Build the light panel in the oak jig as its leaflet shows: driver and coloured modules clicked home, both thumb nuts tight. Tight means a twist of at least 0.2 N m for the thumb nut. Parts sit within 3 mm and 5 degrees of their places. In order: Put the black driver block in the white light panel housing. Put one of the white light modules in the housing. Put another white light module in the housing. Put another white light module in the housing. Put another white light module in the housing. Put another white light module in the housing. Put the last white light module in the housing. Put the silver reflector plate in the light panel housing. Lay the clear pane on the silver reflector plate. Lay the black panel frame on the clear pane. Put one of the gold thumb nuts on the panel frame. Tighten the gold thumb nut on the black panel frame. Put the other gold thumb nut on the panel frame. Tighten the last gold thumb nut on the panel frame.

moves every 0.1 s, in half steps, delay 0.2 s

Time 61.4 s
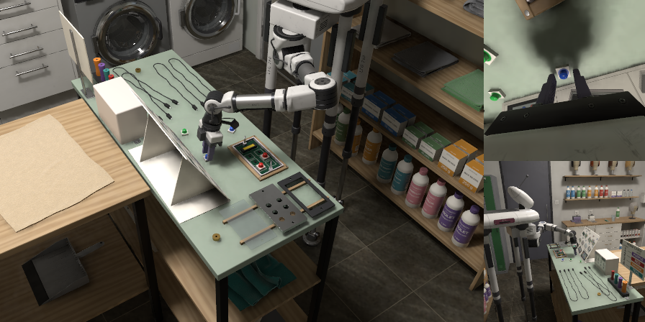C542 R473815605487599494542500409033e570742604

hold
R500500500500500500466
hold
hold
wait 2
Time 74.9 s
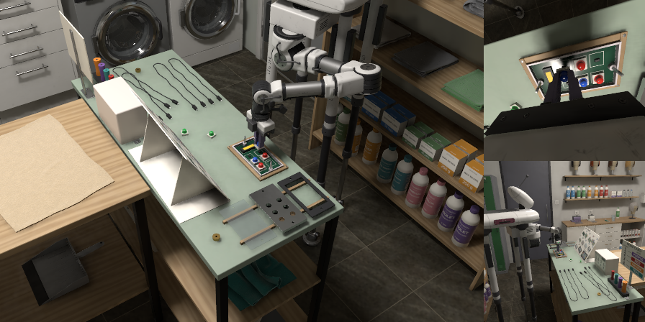C542 R520808614500600500555500417014e610742626

R501518502499500502500
R503534503495498506500
R503536503
R501528502
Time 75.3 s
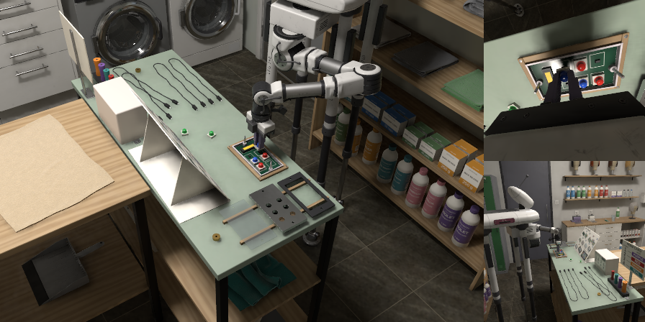C542 R520811614499600499556500417014e610742626

R498522501
R500522500
R500520500
hold
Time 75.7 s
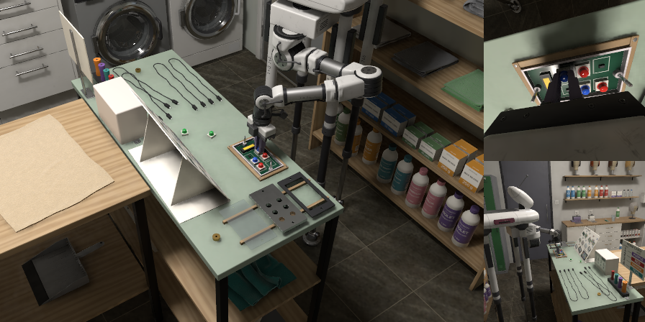C542 R521815615498600498556499417014e611745626

R500508500
R500502500
R500502500501500502500
hold
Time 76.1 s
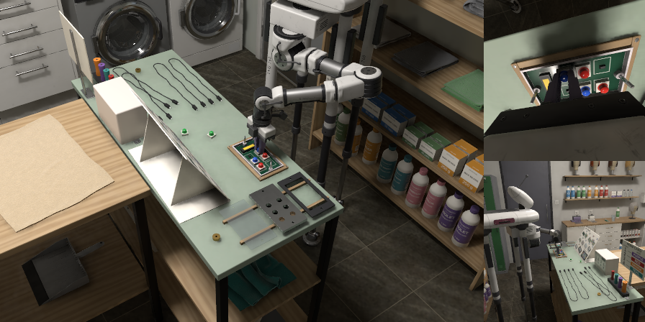C542 R521816615498600498556499417014e611745626

hold
R500502500500500500510
R500502500500500500508
hold
hold
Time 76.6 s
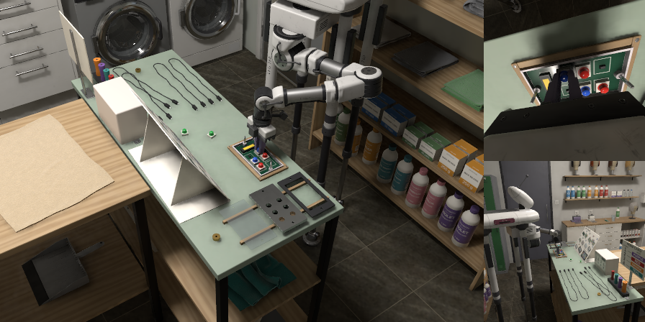C542 R521816615497600498556500417014e611746627

R500500500
R500494500
R500484500
R500468500
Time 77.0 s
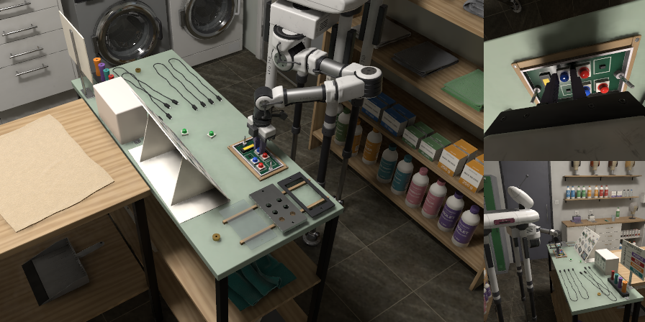C542 R521816615497600498556500417022e611746627

R494456502
R468450511500502500500
R434454523502504499500
R402472537501510498500
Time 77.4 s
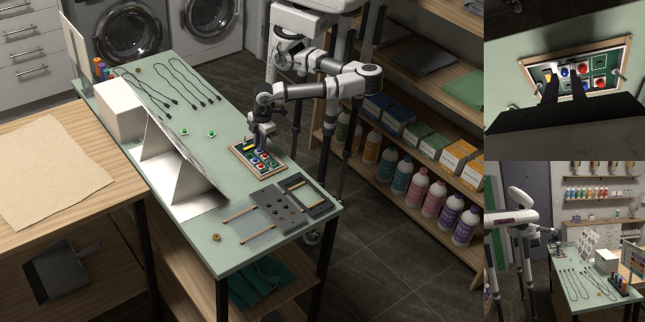C542 R520810615497600498556500417022e611743627

R386490544501516498500
R379498548501520498500
R379500548502520499500e356502436
R379500548502520499500
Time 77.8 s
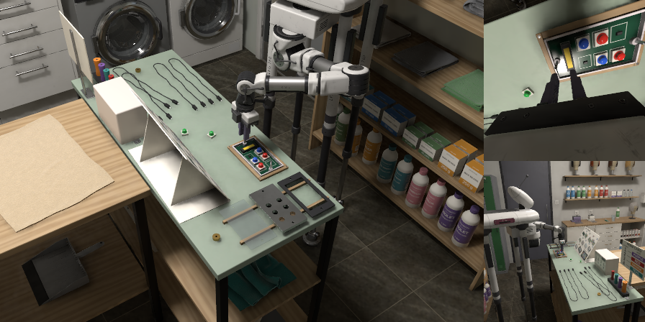C542 R503803621498600498551500414022e594737615

R378502546500522500500
R378500546500522500500
R378500546500520500500
R384502544502516499500
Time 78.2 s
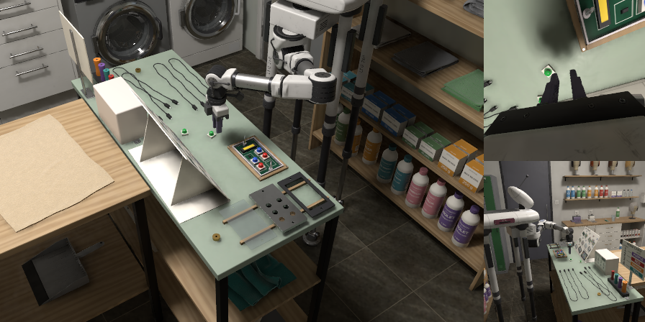C542 R478803631499600500538500407022e564737604

R397508540500512500500
R427520528500506500500
R456526515
R483522505
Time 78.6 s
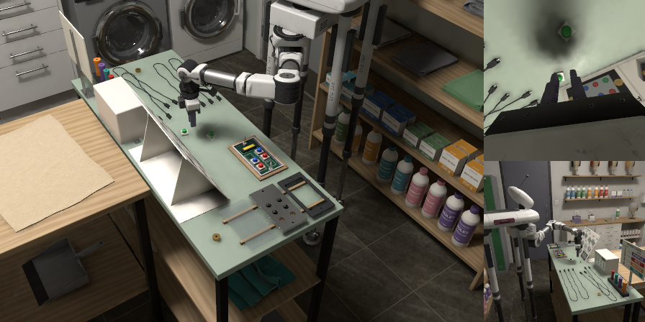C542 R454804640501600500527500404022e537737603

hold
hold
hold
R499512498500500500511
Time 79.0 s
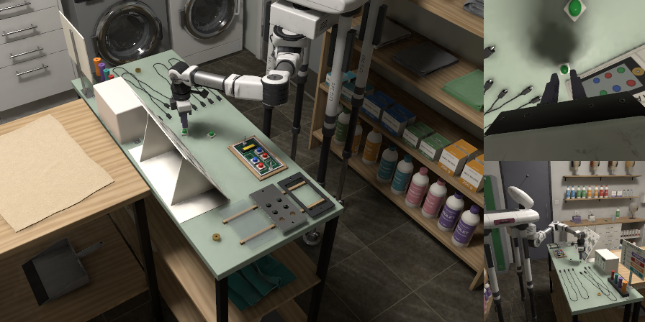C542 R449808642500600500526500403022e530739604

R498524499
R498530499
R498528501
R498526501
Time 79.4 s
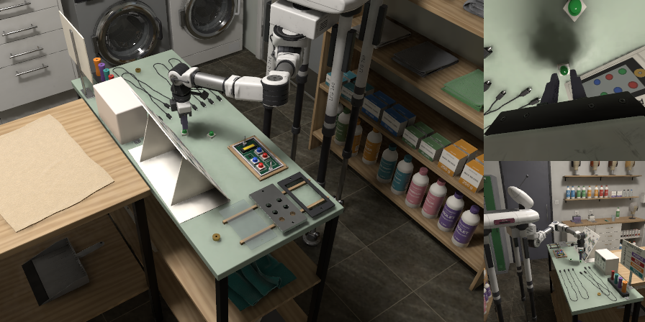C542 R449810642500600500526500403022e530740604

R498522501
R500512500
hold
hold
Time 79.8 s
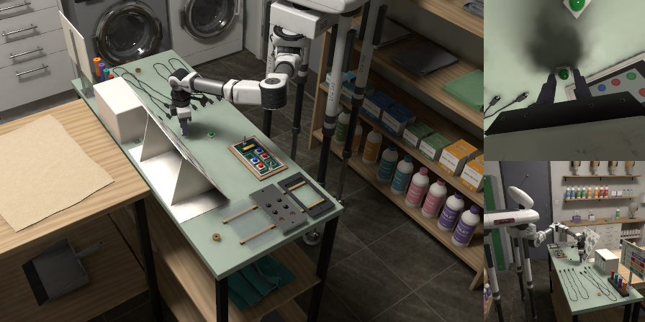C542 R448816642500600500526500403033e529743604

R499500498
hold
R500500500500500500466
hold
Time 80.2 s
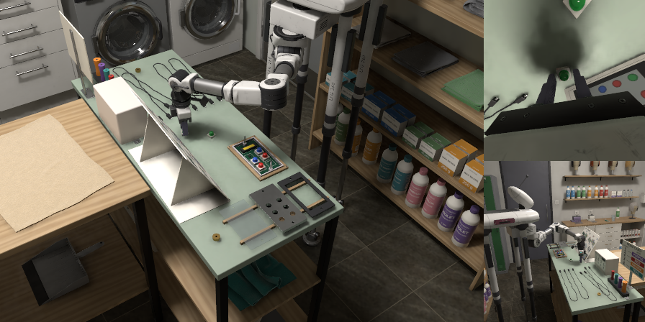C542 R448816642500600500526500403033e529743604

hold
hold
hold
hold
hold
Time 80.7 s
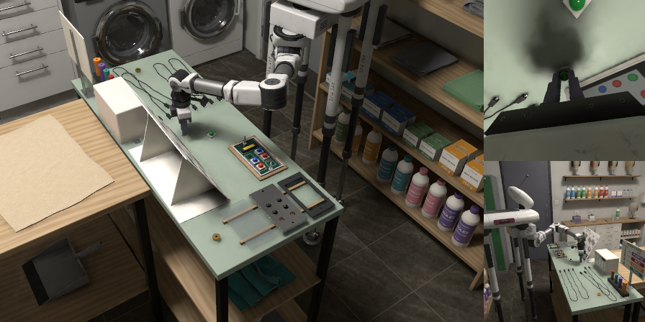C542 R448816642500600500526500403015e529743604

hold
R500490500
R500470500
R510446493
R529426485500496500500
R558432469500492500500e574470495
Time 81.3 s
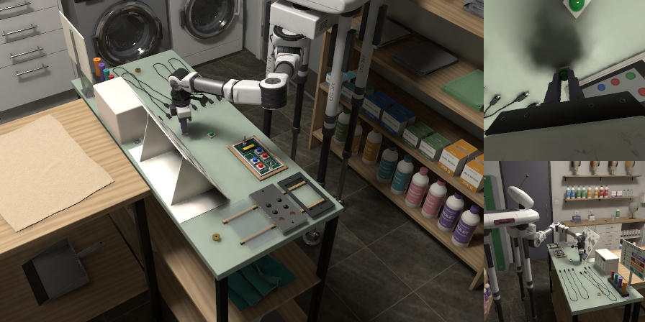C542 R448814642500600500526500403014e529742604

R588458453500486500500e607482494
R608486441500482500500e630496495
R618498439500480500500
R618500439500480500500
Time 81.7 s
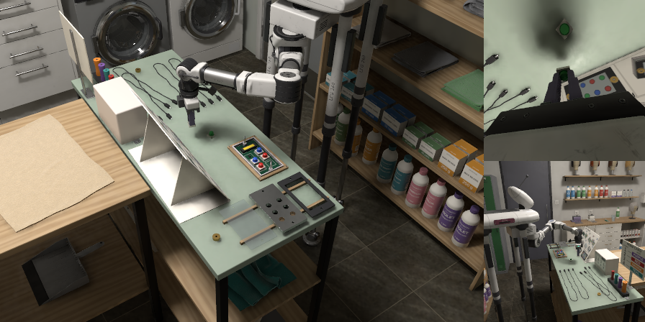C542 R459801636500600500531500405014e543736603

R618502439499478498500
R615500437501478498500
R615500437501480498500
R612504440500484500500
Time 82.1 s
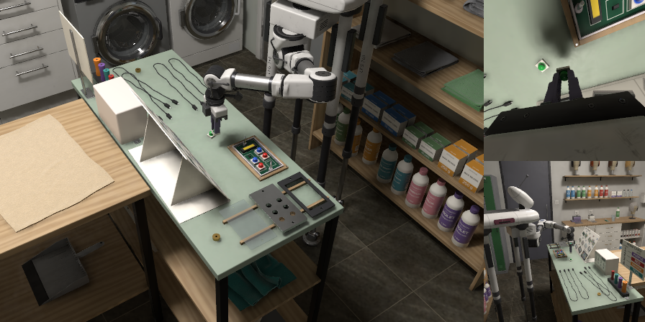C542 R482801624499600500544500410014e572736606

R605514444500490500500
R579526458500494500500
R545538474
R516534491
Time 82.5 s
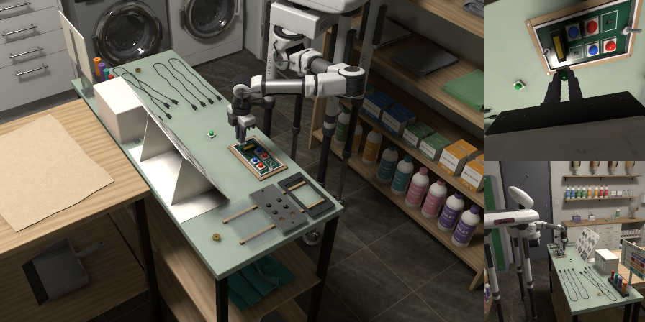C542 R505802612499600500554501416014e596738616

R503520497
hold
hold
hold
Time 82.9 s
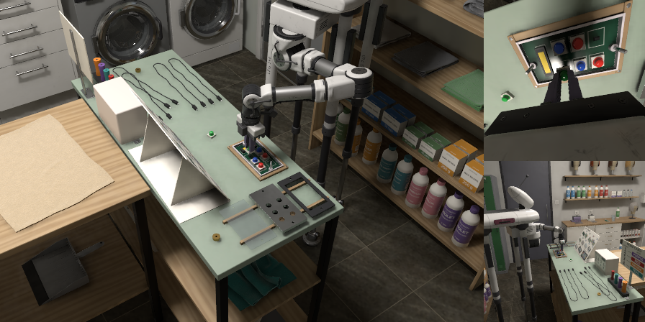C542 R511808608500600500555500417014e601741619

R500516500
R500532500
R498534501
R498526501
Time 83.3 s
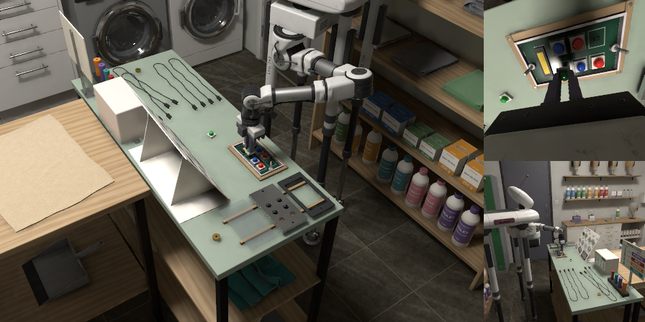C542 R511810608500600500555500417014e601742619

R501520502
R500524500
R500524500
hold
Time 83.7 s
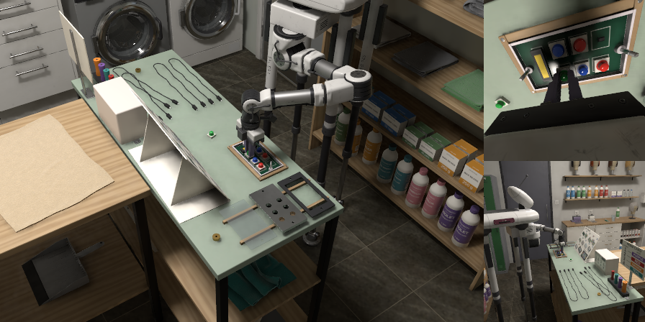C542 R511814608499600499555500417015e601744618

R500514500
R500510500
R500508500
hold
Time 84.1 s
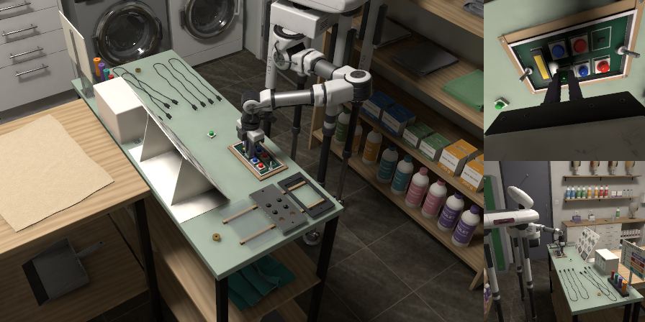C542 R511814608500600500555500417014e601744618

hold
R500490500
R500474500500500500500
R500472500500508500500
R500484500500518500500e500502500
R500494500500536500500
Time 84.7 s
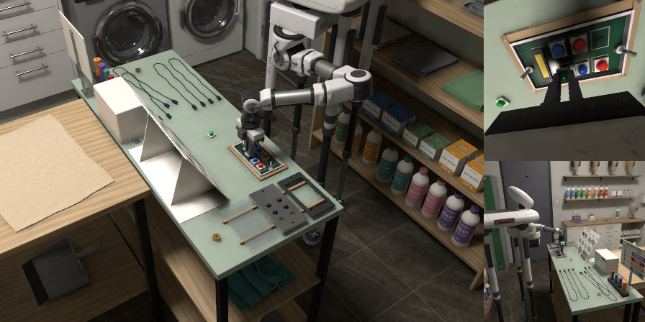C542 R511812608500600500555500417014e601743618

R500498500500552500500
R500498500500564500500
R500498500500568500500
R500498500500570500500
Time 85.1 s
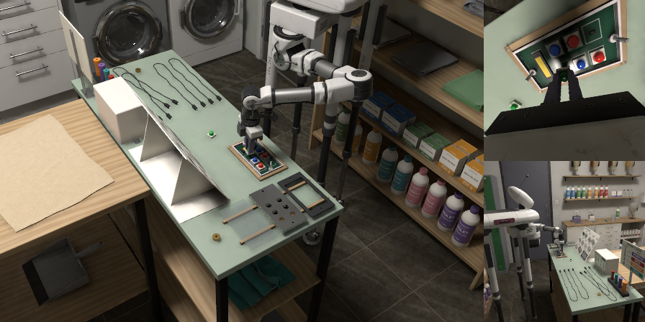C542 R511810608500600500535500406014e601743618

R502498499500570500500
R502498499500570500500
R500498500500570500500
R500498500500570500500
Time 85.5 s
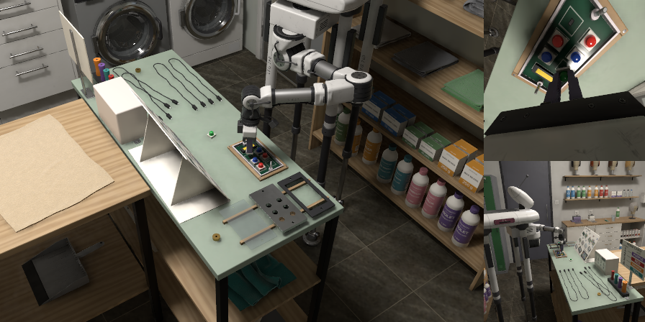C542 R511809608500600500487500401014e601745618

R500498500501570502500
R500498500501566502500
R500498500500560500500
R502498499498546501500
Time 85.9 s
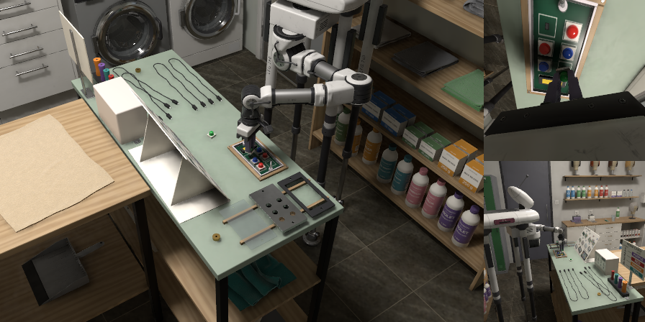C542 R511809608500600500441500419014e601747618

R502498499500530500500
R502498499500514500500
hold
hold
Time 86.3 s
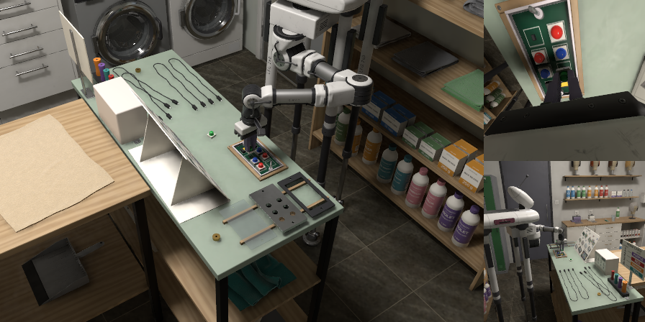C542 R512808608500600500418500443014e602748618

R499518502500500500500
R497532503500502500500
R497536503
R499526502
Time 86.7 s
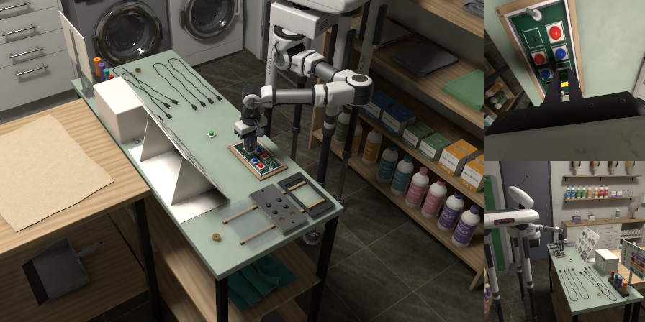C542 R512809608500600500417500444014e602748618

R499520502
R498518501
R498518501
hold
